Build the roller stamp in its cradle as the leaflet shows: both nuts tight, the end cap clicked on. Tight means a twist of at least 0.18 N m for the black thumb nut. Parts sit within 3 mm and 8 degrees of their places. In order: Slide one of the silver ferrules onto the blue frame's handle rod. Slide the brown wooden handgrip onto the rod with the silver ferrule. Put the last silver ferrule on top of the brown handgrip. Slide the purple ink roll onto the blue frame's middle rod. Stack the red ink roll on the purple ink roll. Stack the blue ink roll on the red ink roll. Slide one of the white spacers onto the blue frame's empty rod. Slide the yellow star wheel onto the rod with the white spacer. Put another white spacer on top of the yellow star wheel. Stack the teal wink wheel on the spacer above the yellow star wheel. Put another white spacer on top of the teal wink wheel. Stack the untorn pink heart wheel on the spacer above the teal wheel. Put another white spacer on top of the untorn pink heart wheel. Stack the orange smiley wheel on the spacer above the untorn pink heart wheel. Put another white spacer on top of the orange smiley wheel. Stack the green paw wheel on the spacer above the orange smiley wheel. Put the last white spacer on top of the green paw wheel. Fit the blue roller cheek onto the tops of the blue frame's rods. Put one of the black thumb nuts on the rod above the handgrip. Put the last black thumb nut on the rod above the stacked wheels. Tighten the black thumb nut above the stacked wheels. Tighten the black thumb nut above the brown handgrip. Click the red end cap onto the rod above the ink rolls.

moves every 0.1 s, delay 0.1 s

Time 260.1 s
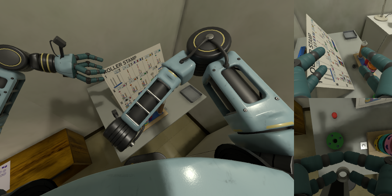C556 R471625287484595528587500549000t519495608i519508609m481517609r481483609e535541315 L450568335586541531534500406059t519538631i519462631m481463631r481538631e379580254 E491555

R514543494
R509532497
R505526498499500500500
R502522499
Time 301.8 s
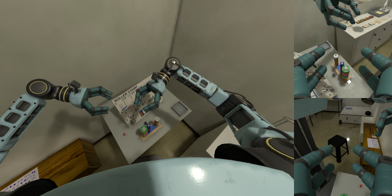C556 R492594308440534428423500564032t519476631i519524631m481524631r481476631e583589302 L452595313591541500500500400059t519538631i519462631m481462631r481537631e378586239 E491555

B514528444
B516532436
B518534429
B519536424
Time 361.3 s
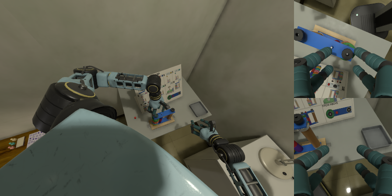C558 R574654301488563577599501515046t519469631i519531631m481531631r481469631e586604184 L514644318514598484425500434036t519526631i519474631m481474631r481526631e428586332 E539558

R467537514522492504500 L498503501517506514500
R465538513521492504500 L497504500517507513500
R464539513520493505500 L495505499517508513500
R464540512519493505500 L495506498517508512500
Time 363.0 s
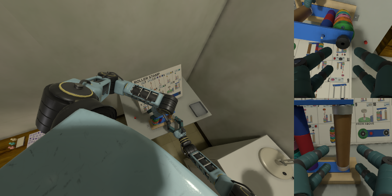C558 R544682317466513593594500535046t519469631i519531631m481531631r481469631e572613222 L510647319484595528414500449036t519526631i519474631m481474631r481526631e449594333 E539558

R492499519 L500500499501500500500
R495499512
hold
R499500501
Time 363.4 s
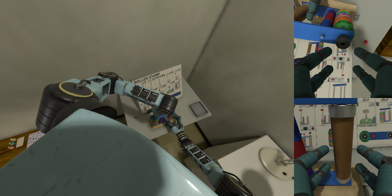C558 R542682324466513593594500534046t519469631i519531631m481531631r481469631e567612228 L510647318484595528414500449036t519526631i519474631m481474631r481526631e449594332 E539558

Rt500506500i500494500m500494500r500506500
Rt500503499i500495499m500496499r500505499
Rt500513497i500480495m500481495r500519495
Rt500505500i500495500m500495500r500505500
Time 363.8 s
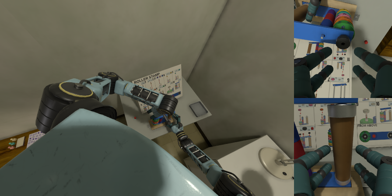C558 R542682324466514593594500534039t519473631i519528631m481528631r481472631e566612229 L510647319484594528414500449036t519526631i519474631m481474631r481526631e449594332 E539558

Ri500496501m500497501r500503501
Rt500504499i500492498m500495499r500507499
Rt500515494i500474489m500476491r500524490
Rt500525488i500462478m500463480r500537479 L499499499
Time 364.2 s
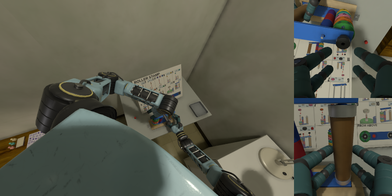C558 R542682324466514593594500534029t519477631i519522631m481522630r481478631e566612229 L510647319484594528414500449036t519526631i519474631m481474631r481526631e449594332 E539558

Rt500523490i500464480m500466482r500534481
Rt500521491i500466481m500468483r500532483
R500499499500500500500t500520492i500467482m500469484r500530484
Rt500519493i500468483m500470485r500530485
Rr500529485
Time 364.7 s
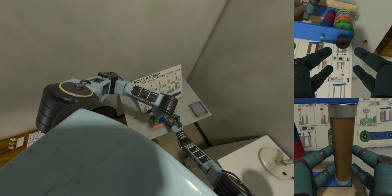C558 R542682324466514593594500534025t519479629i519520630m481519630r481481630e566612228 L510647319484594528414500449036t519526631i519474631m481474631r481526631e449594332 E539558

Ri500468484m500471486
L500501499
Rt500518493i500469484m500472486r500528486 L500506499
L500512498e502500500
L500515498
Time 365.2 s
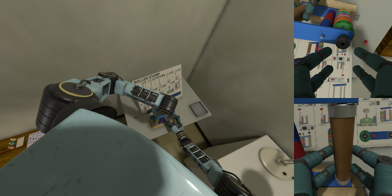C558 R542682324466514593594500534025t519479629i519520630m481519630r481481630e567612228 L510648319484594528414500449036t519526631i519474631m481474631r481526631e449594332 E539558

L500515498500497500500
L498510497500477500500
L496505495500454500500e508510492
L496502493500437499500e512500501
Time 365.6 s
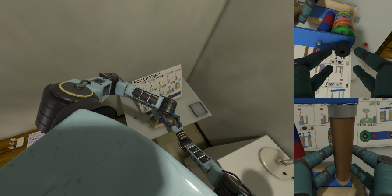C558 R542682324466514593594500534025t519479629i519520630m481519629r481481630e567612228 L510653318481594527418500443036t519526631i519474631m481474631r481526631e450595331 E539558

L497500492500431499500e512487511
L498499492500430500500e507482515
L498498493500433500500t500495500i500505500m500505500r500494500e499488509
L499499495500452500500
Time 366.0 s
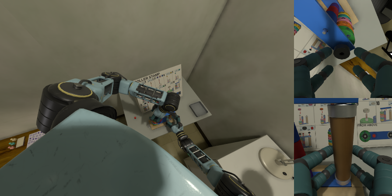C558 R542682324466514593594500534025t519479629i519520630m481519629r481481630e567612228 L509653315468595507481500402036t519526631i519474631m481474631r481526631e453593333 E539558

Lt500495500i500505500m500505500
L500499498500492500500t500495500i500505500m500505500r500495500
Lt500492498i500512497m500511497r500488497
Lt500484493i500525489m500524490r500475489
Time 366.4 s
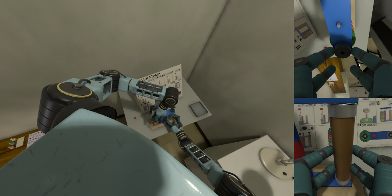C558 R542682324466514593594500534025t519479629i519520630m481519629r481481630e567612228 L509653314468595493523500403025t519520631i519479631m481480631r481520631e452592334 E539558

L500500499500504500500t500486495i500522491m500520492r500480491
L499500501500524500500t500488496i500519493m500511496r500489495
L500499504500547500500t500491498i500515495m500501500r500499500
L501499506500564500500t500493498i500512496m500498501r500502501
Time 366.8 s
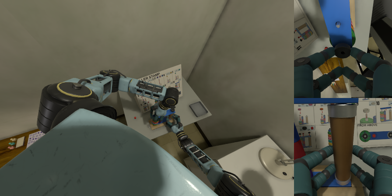C558 R542682324466514593594500534025t519479629i519520630m481519629r481481630e567612228 L508653314468595495516500401020t519518630i519481631m481494626r481505626e452592334 E539558

L502499506500570500500t500495499i500509497m500496502r500504502e508485510
L504500505500571500500t500496499i500507498m500495502r500505502e504482511
L505500505500571501500t500497499i500506498m500494502r500506502
L506500504500572501500i500505499m500495502r500505502
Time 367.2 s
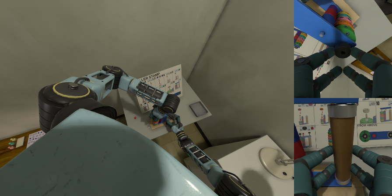C558 R542682324466514593594500534025t519479629i519520630m481519629r481481630e567612228 L509653317474595520441501419022t519518631i519481631m481490628r481509628e455588337 E539558

L507499503500572501500t500498499i500504499m500495501r500504501
L507499500500572500500t500497500m500498501r500502501e484477510
L507500499500571500500t500495499i500507498m500501500r500499500e481475510
L507500497500571500500t500492498i500511497m500506498r500494498e478473509
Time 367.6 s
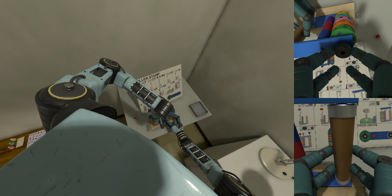C558 R542682324466514593594500534025t519479629i519520630m481519629r481481630e566612228 L512653319497594533400500492023t519519631i519480631m481485630r481514630e451581340 E539558

L506500496500571501500t500493498i500510497m500505498r500495498
L506500494500572501500t500495499i500508498m500502500r500499500
L504500493500572500500t500497499i500506498m500498501r500503501
L503500492499571500500i500505498m500496501
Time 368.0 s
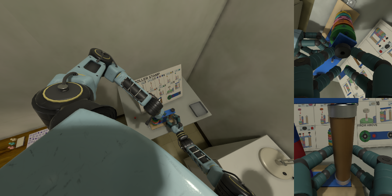C558 R542682324466514593594500534025t519479629i519520630m481519629r481481630e567612228 L515653318522595524429499570022t519518631i519480631m481489629r481510628e444572343 E539558

L501500491499571500500t500498499i500504499m500496501r500504501e490472504
L500500491500571500500m500496501r500504501e497476504
L498499492500571500500m500498500r500502500e501483503
L497499493500572500500t500493498i500508498m500503499r500497499e507489503
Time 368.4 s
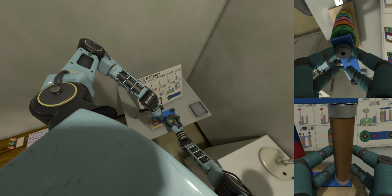C558 R542682324466514593594500534025t519479629i519520630m481519629r481481630e567612228 L516653314532595498506500600023t519520631i519480631m481485630r481514630e439563344 E539558

L496499493499572500500t500490497i500513496m500509497r500491497
L495500493499572500500t500489496i500515495m500511496r500489496
L494499494499568500500t500492498i500511497m500506498r500494498
L496499495499549500500t500498500i500503499m500497501r500503501
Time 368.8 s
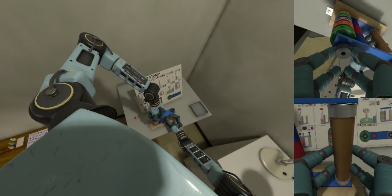C558 R542682324466514593594500534025t519479629i519520630m481519629r481481630e567612228 L515653312519595475579500561021t519519631i519481631m481491628r481508628e443559345 E539558

Lt500502500i500498500m500492502r500508502
Lt500504500i500496500m500491502r500509502
Lt500505500i500495500m500491502r500509502
Lt500506500i500495500m500490502r500510502
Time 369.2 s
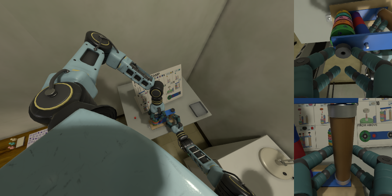C558 R542682324466514593594500534025t519479629i519520630m481519629r481481630e567612228 L513653311507595468597500523026t519521631i519479631m481487629r481512629e448559346 E539558

Lt500503500i500497500m500492501r500509502
Lt500501500m500494501r500507501
Lt500499500r500505501
Lm500498500
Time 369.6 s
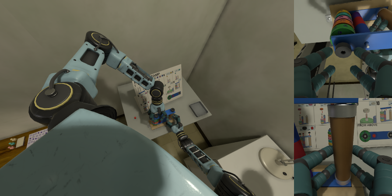C558 R542682324466514593594500534025t519479629i519520630m481519629r481481630e567612228 L513653311507595468597500523035t519526631i519475631m481477631r481522631e448559346 E539558

hold
Lm500499500
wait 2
L502499500501477500500
L504499502501453500500
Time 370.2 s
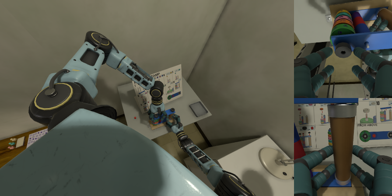C558 R542682324466514593594500534025t519479629i519520630m481519629r481481630e567612228 L513653311507595468597500524034t519525631i519475631m481476631r481525631e448559346 E539558

L505499503501435499500
L505499504500429499500
L504499504500428499500
L504499505500428499500
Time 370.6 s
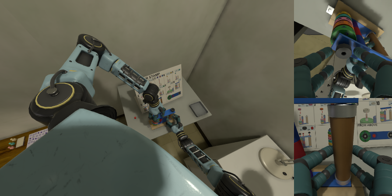C558 R542682324466514593594500534025t519479629i519520630m481519629r481481630e567612228 L515653313526595483556500583034t519525631i519475631m481475631r481525631e441561345 E539558

L502499506500428499500
L501499507500427499500e503522496
L498499507501427499500
L497500506501427499500
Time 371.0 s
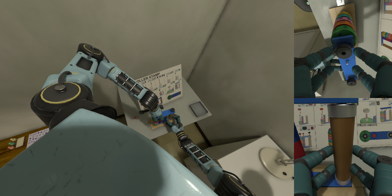C558 R542682324466514593594500534025t519479629i519520630m481519629r481481630e567612228 L516653316531595508474500597034t519525631i519475631m481475631r481525631e437568343 E539558

L495500505501427499500
L495500504501428499500
L493499502501428500500e528526494
L492499500501428500500e528525492
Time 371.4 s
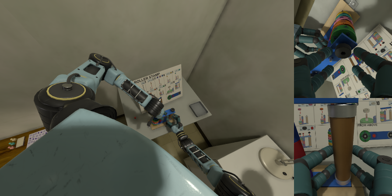C558 R542682324466514593594500534025t519479629i519520630m481519629r481481630e567612228 L514653319514595529410501543034t519525631i519475631m481475631r481525631e443577341 E539558

L492499498501428501500e525524491
Rt500517494i500468483m500471486r500529486 L492500497500428501500e520524489
L493500495500428500500e515522488
L493500494500428500500e510520488
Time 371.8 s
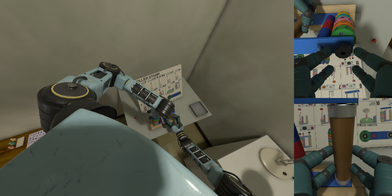C558 R542682324466514593594500534025t519479630i519520630m481519629r481481630e567612228 L511653319487595530409500459034t519525631i519475631m481475631r481525631e451586338 E539558

L494499493501428500500
L495500492501428500500e502512492
L497500492501428500500e498507495
Ri500469484m500472486r500528486 L499499492500433500500t500495500i500506500m500504500r500495500e494505496
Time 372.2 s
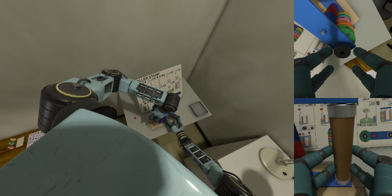C558 R542682324466514593594500534025t519479630i519520630m481519629r481481630e567612228 L508653316469595510472500404034t519525631i519475631m481475631r481525631e453592334 E539558

L500499494500453500500e493504496
L500499496500475500500t500495500i500506500m500504500r500494500
Lt500497500m500504500
L500500499t500491497i500515495m500513496r500486495
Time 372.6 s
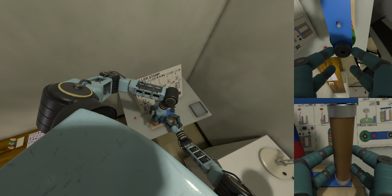C558 R542682324466514593594500534025t519479630i519520630m481519629r481481630e567612228 L508653314468595492524500403025t519520631i519479632m481479631r481520631e451594333 E539558

Lt500483492i500528486m500526488r500474487
L500500500500505500500t500481491i500531484m500527486r500473485
L500499502500524500500t500486494i500525488m500513493r500487493
L500499504500547500500t500489496i500520491m500505498r500495498
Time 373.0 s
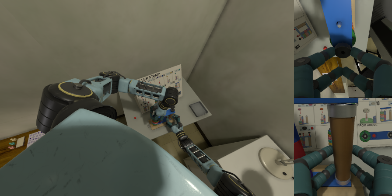C558 R542682324466514593594500534025t519479630i519520630m481519629r481481630e566612228 L508653314468595493521500402020t519518630i519482631m481494626r481505625e451594333 E539558

L501499505500564500500t500490496i500518492m500503499r500498499
L502499506500570500500t500491497i500517493m500502500r500498500e508485511
L504499506500571500500r500498499e504482512
L505499505500572500500i500516494e499481512
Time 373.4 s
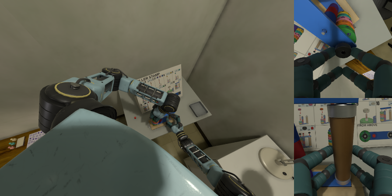C558 R542682324466514593594500534025t519479630i519520630m481519629r481481630e566612228 L509653317472595516451500413021t519519630i519482631m481493626r481506626e454590335 E539558

L506499503500572501500e494480511
L506499502500572501500e489479511
L507499500500571501500e484477511
L507499499500571500500e479476510
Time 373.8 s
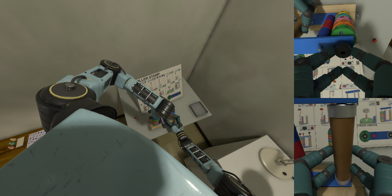C558 R542682324466514593594500534025t519479630i519520630m481519629r481481630e566612228 L512653319494594532402500481021t519519630i519482631m481493627r481506626e453584339 E539558

L507499497500572500500m500501499r500498499e476475508
L506499495500572500500e473473507
L505499494500572501500
L504499493500572501500
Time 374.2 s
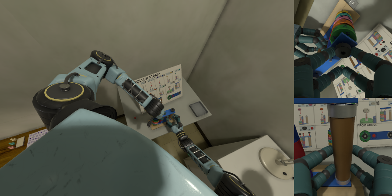C558 R542682324466514593594500534025t519479630i519520630m481519629r481481630e567612228 L515653318520594526421500562021t519519630i519481631m481492627r481506626e445575342 E539558

L502500492500572501500
L501500491499572500500m500503499e489472504
L499499491499571500500e498472505
L498499492499571500500e505477505
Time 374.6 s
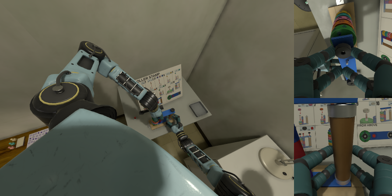C558 R542682324466514593594500534025t519479630i519520630m481519629r481481630e567612228 L516654315532595502496499600021t519519630i519482631m481492626r481506626e438567343 E539558

L496499493500571501500e506487504
L495499493500571501500e512493504
L494499494499572501500
L494499495499568501500t500492498i500512496m500502499
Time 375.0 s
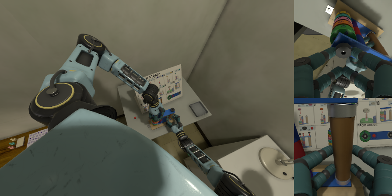C558 R542682324466514593594500534025t519479630i519520630m481519629r481481630e567612228 L515653312522595478572499569021t519519630i519482631m481493626r481506626e440561345 E539558

L495499496499548500500t500497500i500504499m500501500r500499500
L498499497499525500500t500501500i500499500m500499500r500501500
L499499498t500503500i500497500m500497500r500503500
Lt500505499i500496499m500495500r500505500
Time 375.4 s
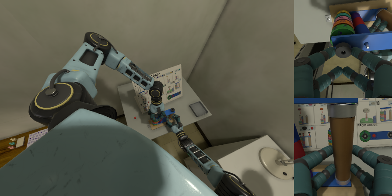C558 R542682324466514593594500534025t519479630i519520630m481519629r481481630e567612228 L513653311508595469597500523024t519521631i519480631m481492627r481507626e447560346 E539558

Lt500504500i500497500
Lt500502500i500497500m500494501r500506501
Lt500500501m500491503r500510503
Li500498500m500490503r500511503
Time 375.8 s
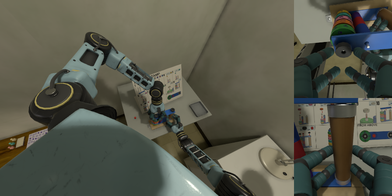C558 R542682324466514593594500534025t519479630i519520630m481519629r481481630e567612228 L513653311507595469597500523031t519525630i519477631m481487627r481512627e447560346 E539558

Lm500491503r500510503
Lm500494502r500507502
Lt500501500m500496501
hold
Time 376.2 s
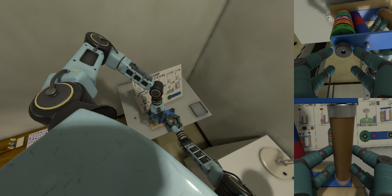C558 R542682324466514593594500534025t519479630i519520630m481519629r481481630e567612228 L513653311507595469597500523032t519524631i519476631m481477630r481523630e447560346 E539558

hold
L502500500500477500500
L505500502500453500500
L506499503500435500500
L505499504500430499500
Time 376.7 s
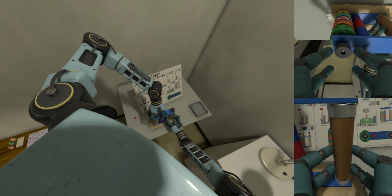C558 R541682324466514593594500534025t519479630i519520630m481519629r481481630e567612228 L514653311514595471590500544034t519525631i519475631m481476631r481524630e444560345 E539558

L504499505500428499500
L503499505500428499500
L502499506500427499500e495521494
L500499506500427499500e503521496
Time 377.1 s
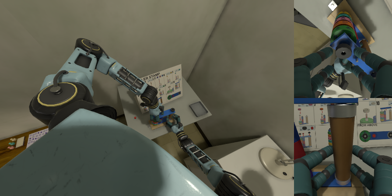C558 R542682324466514593594500534025t519479630i519520630m481519629r481481630e567612228 L516653314531595491527500596034t519525631i519475631m481475631r481524630e437565343 E539558

L499499506501427499500
L497499506501428499500
L496500505501428500500
L494500504501428500500
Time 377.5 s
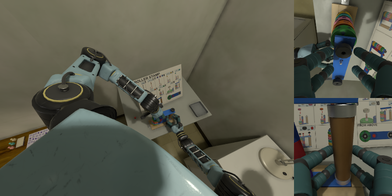C558 R542682324466514593594500534025t519479630i519520630m481519629r481481630e567612228 L516653317527595518445500583034t519525631i519475631m481475631r481524630e439573342 E539558

L493500502501427500500e528527493
L492499500501427500500e527525492
L492499498501428500500e524524490
L492500497500428500500e519524489
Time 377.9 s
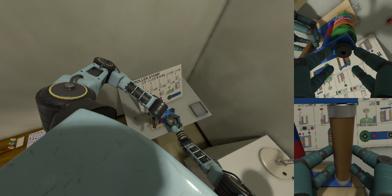C558 R542682324466514593594500534025t519479630i519520630m481519629r481481630e567612228 L513653319504595532401500512034t519525631i519475631m481475631r481524630e447582339 E539558

L493500495500428500500e515522488
L493500494500428500500
L494499493500428500500
L495500492500429500500e503510493
